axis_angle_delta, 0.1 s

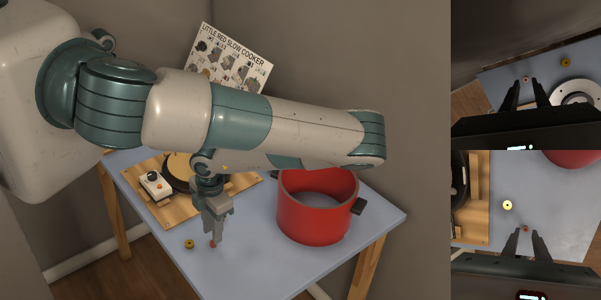R 329 -184 52, 0 0 -100, -33 -94 0, 33. L 604 465 52, 0 0 -100, 88 -47 0, 33. Base. Camera -251 -666 961, 62 46 -64, 58 -81 -2

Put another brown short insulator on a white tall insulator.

right position: 0.0 0.0 0.0
left position: 0.0 -0.1 -0.5
base: 0.0 0.0 0.0
